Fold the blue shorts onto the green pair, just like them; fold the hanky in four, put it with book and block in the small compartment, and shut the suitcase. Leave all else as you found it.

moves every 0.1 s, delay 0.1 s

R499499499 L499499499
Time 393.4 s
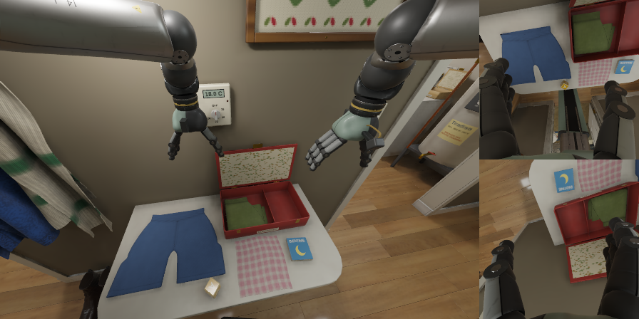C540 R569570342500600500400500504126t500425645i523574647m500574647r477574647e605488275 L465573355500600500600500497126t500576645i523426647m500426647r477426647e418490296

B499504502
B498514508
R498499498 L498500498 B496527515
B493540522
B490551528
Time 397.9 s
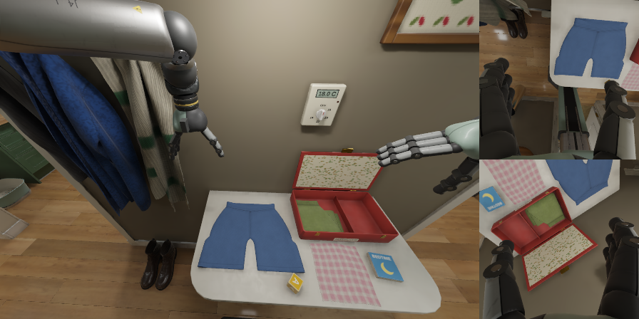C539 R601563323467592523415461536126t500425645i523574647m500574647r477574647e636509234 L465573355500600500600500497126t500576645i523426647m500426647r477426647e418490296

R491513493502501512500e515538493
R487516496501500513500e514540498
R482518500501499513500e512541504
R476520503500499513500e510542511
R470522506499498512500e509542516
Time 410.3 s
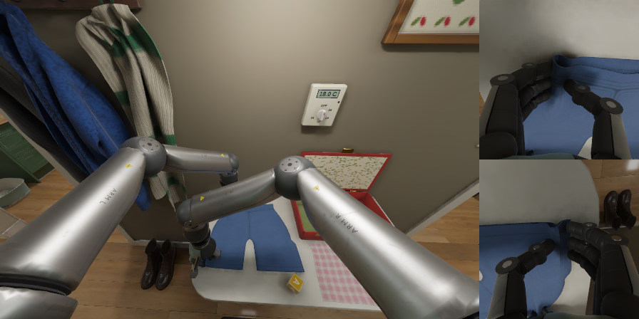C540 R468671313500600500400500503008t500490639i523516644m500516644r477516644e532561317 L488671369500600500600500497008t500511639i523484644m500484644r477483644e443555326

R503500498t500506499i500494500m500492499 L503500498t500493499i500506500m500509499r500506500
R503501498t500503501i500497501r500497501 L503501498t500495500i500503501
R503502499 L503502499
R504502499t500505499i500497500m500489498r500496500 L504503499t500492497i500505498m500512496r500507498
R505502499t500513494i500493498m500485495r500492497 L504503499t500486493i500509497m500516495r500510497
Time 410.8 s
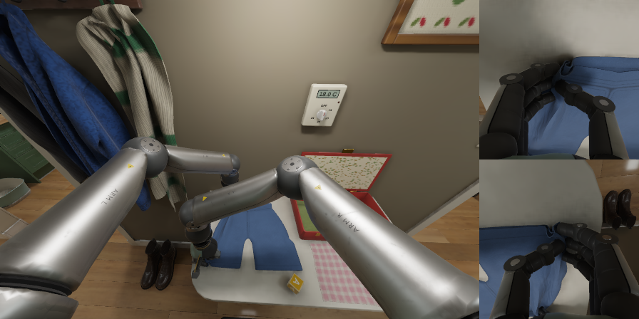C539 R469671313500600501400500504000t500498638i523507643m500514645r477508643e533562317 L489671369500600500600500497000t500503638i523492644m500485645r477490644e444556326

R505503499t500514492i500492497m500483494r500491496 L505502498t500485492i500509496m500517494r500511496
R505503499t500515491i500492497m500482493r500491496 L505503498i500509497m500518494
R505502499m500481494 L504503499t500485491m500519493r500510496
Rt500515491 L503502499t500485491i500507497
Rr500494498 Lm500520493r500510496
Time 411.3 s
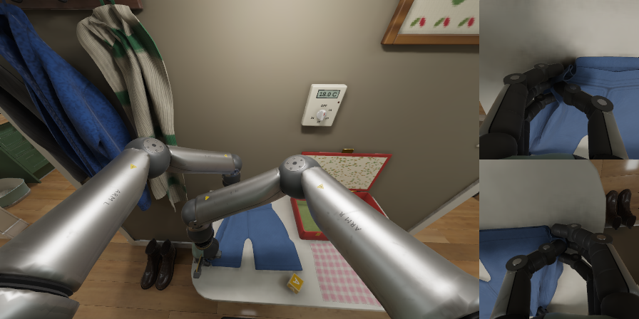C539 R470671313499600501400499503000t500500638i523499641m500515646r477502642e534561318 L490670369499600500600501497000t500502638i523497643m500484646r477493644e446556326

Rm500480493 Lt500484491
Rr500494498 L502502499
Rt500516490i500497500r500493497 Li500507497
Lt500484490m500521492r500511495
Ri500497499m500479493
hold
R503502499t500517490r500493497 L502502499
R505497499t500517489 L503500499
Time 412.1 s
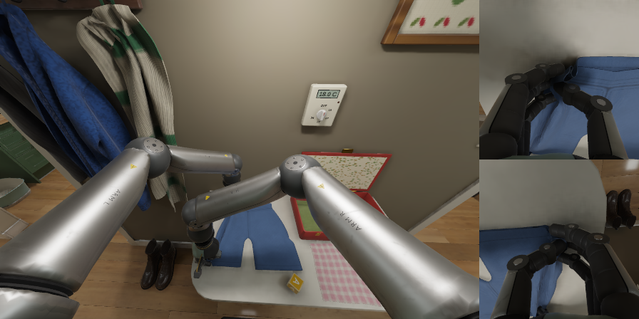C539 R470670313499600501400499503000t500500639i523497641m500515647r477501643e534561318 L490670369499600500600501497000t500501639i523498643m500484646r477494644e446556326

R508491498500500500500i500498499m500478492 L505497499
R508486498t500517488i500498499m500477491r500493496 L506494499
R509484498500500501500r500493497 L506491499i500507497m500522492
R510483497500500502500 L506490498501500500500t500483490
R511483498t500518488 L506490498
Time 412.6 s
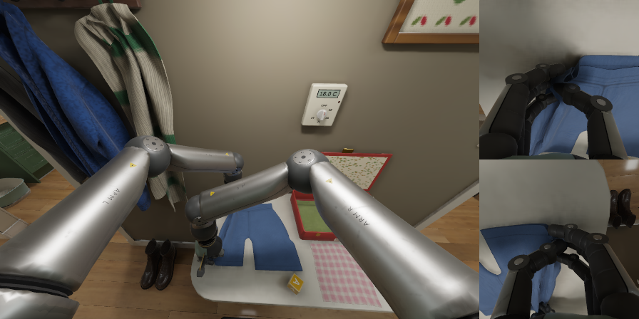C540 R474665312499600501400499503000t500500639i523495640m500515648r477499642e539558319 L492668368500600500600500497000t500501639i523499643m500484647r477495644e446554326

R513482498500500502500i500498500 L507490499501500500500m500522491r500510496
R514482498500500502500 L508490500t500482489i500507497m500523491
R516481498500500502500 L509490499501500500500
R517482498500500502500m500476491r500494497 L509490499t500482488i500507496
R519482498500500503500t500518488m500476490 L510490499501500499500i500507496r500510495
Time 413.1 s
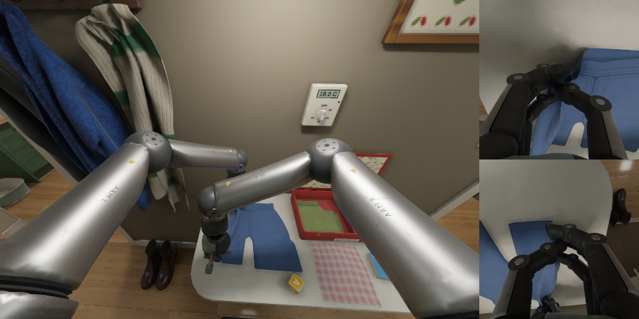C540 R481656312495600501400495503000t500501640i523494640m500515648r477499642e550552321 L496663368500600501600500497000t500501640i523499643m500484648r477496644e447551326

R520483497500500503500e530487501 L511490499t500481488
R522483497500500503500r500494497 L511491498502500500500
R523484498500500503500i500499500 L512492498m500524490
R525485498500500504500 L514492499
R526487497500500504500m500475490 L514492499501500500500
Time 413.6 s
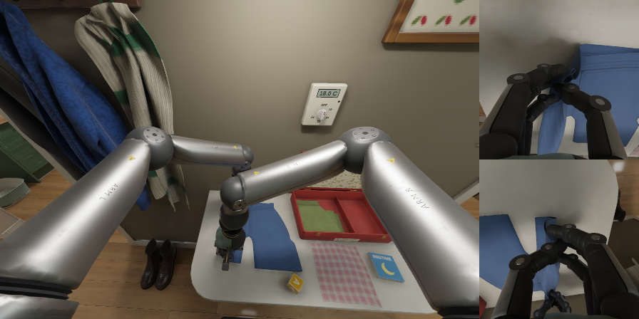C540 R492647312489599501401489503000t500502639i523493640m500515648r477498643e566546322 L501658368500600503600500497000t500501640i523500643m500484648r477498643e450549326

R527490497500500504500i500499499r500493496 L514493499502500500500
R527491497500500504500 L515495499502500500500
R528493497500500504500e541495488 L514496499502500500500i500507496
R527495498500500504500t500517488 L513497499
R517498498 L508498500
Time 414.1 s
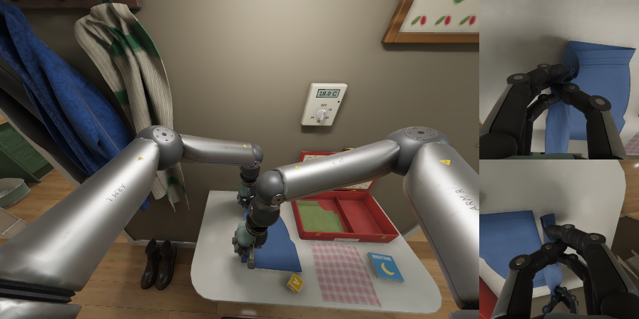C540 R506642311481598501402481503000t500502639i523492639m500515649r477498643e588544317 L509656367500600506600500496000t500501640i523500643m500484648r477499643e456548325

L502500499501499500500
hold
hold
hold
hold
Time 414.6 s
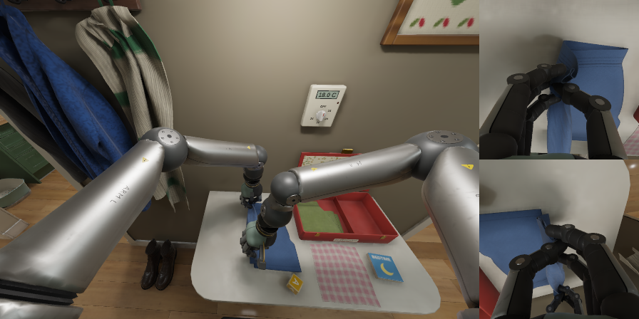C540 R510642311479598501402479503000t500502639i523492639m500515649r477498643e594544315 L512656367500600507600500497000t500501640i523500643m500484648r477499643e458549325

R512500498500500502500 L503498500501500500500
R523500497500500504500 L507497500502500500500
R529503496500500504500 L511498499503500500500
R529505497500500504500 L513500498
R528507497500500504500 L513503498502500500500r500507497
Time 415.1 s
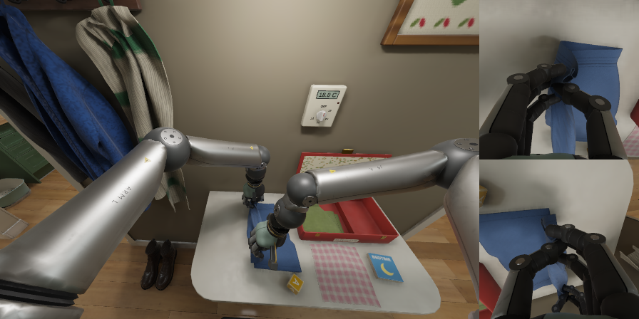C540 R518643311475597501403475503000t500502639i523492639m500515649r477498643e605546309 L515656367500600509600500497000t500501640i523500643m500484648r477499643e460548324

R526509498500500504500 L512504498
R524512497500500504500e530508474 L511505498502500500500
R523513497500500503500 L510505498
R522514498501500503500 L509506498
R521515498500501503500 L509506499502500499500
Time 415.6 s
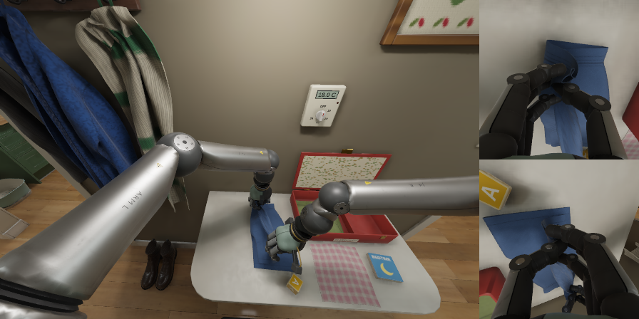C540 R532648311467594501406467503000t500502639i523492639m500515649r477498643e622551296 L522658366500599511600500496000t500501640i523500643m500484648r477500643e466551323

R520516498500501502500 L508507499
R518517498500500502500 L507507500
R516517498500500502500 L506508500501500500500
R515517497500500502500 L506507500
R513517497 L504507500
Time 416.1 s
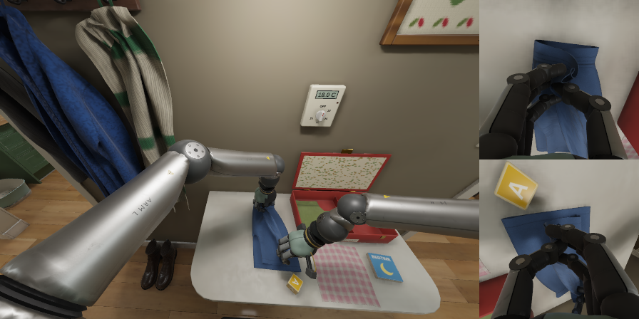C540 R542656311462593501408462503000t500502639i523492639m500515649r477499643e631556285 L527662366501599513600499496000t500501640i523500643m500484648r477501642e471555321

R512517497500500501500 L503507500501499500500
R510516498500500501500 L503507500e507514495
R509515498500500501500 L502506500501500500500e505514496
R508515498 L501506500
R507514497499501501500 L500505500501500500500
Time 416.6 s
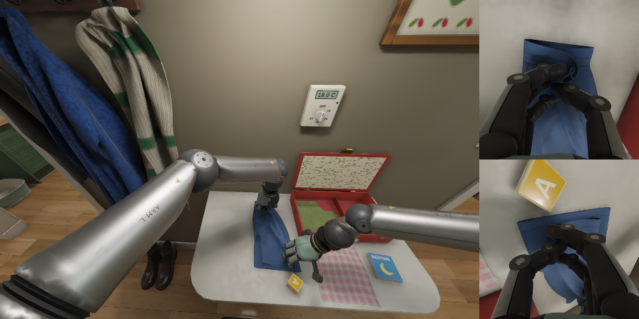C540 R547665311459591502409459502000t500502639i523492639m500515649r477499643e634560280 L531666366501599513600499497000t500501640i523500643m500484648r477501643e474560319

R505508497 L499503500
R502503497
R500501498500500499500
R500501498
hold
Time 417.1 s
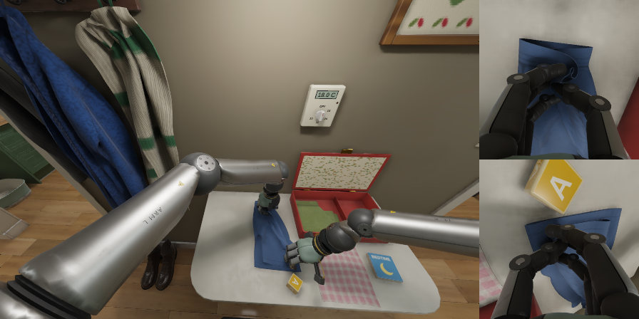C540 R549668310458591502409458503000t500502639i523492639m500515649r477499643e634561278 L531668366501599514600499496000t500501640i523500643m500484648r477501643e476561319

R499499498
R495495498499500499500 L495496501
R490490498499500498500e493495512 L492494500
R487487498500500497500e492493514 L490493500
R486485498500500497500 L489493500
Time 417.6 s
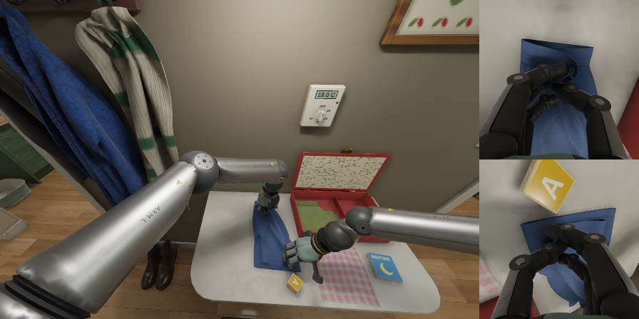C540 R547666310459591501409459503000t500502639i523492639m500515649r477499643e633560280 L530666366501599514600499496000t500501640i523500643m500484648r477501643e474560320

R485485499499500497500 L489492500499500500500
R485485499499500497500 L490492500
R484485499500500497500 L489493500r500506497
R483484499500501497500m500475489 L489493499
R481485499499500497500 L489493499499500500500
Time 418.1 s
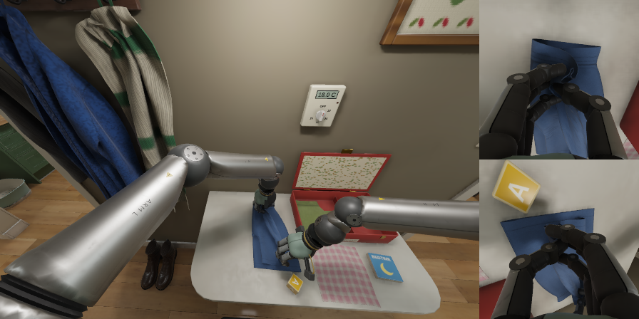C540 R540658310464593501407464503000t500502639i523492639m500515649r477499643e629557287 L526663366501599513600499496000t500501640i523500643m500484648r477501642e469557322

R481486500500500496500 L488493500i500508496
R481487500500500496500 L488495500499500500500
R480489499500500497500 L488496499m500525490
R479490499500500497500e478492522 L488497499498500500500
R478492499500500497500e474491523 L486497500t500481488
